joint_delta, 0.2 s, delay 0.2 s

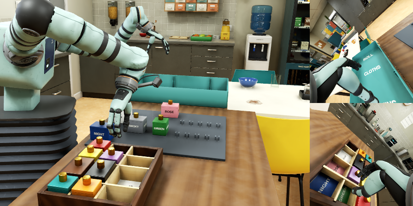R joints 112 93 -122 112 -132 118 -61, 371 -477 118, 2 1 -100, -56 -83 -2, 28, tips 11 18 105, 19 58 106, 4 59 106. L joints 61 44 -12 102 94 -136 84, 564 242 241, 0 0 -100, -100 0 0, 81, tips 13 10 103, 18 -89 104, 3 -90 105. Torso joints 243. Base. Camera 357 -1286 438, 12 95 -28, 99 -12 1

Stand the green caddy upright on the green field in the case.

R474313576424588534579510t501496499i501506500m501505499 L500501500502502499502500 B500500500
